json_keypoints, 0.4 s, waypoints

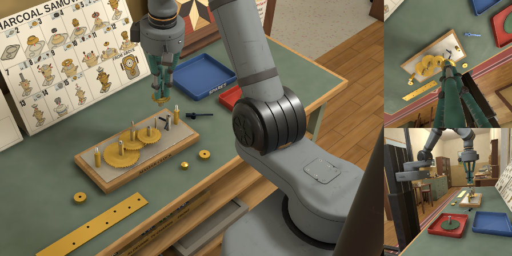R 597 -100 165, 0 0 -100, 14 -99 0, 11. Base. Camera -181 618 1017, 50 -54 -67, -70 -71 5
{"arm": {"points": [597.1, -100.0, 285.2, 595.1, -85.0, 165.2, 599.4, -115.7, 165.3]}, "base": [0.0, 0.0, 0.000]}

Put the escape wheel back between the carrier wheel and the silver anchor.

{"arm": {"points": [603.7, -89.4, 255.5, 602.1, -75.5, 135.6, 606.0, -102.9, 135.5]}, "base": [0.0, 0.1, 0.000]}
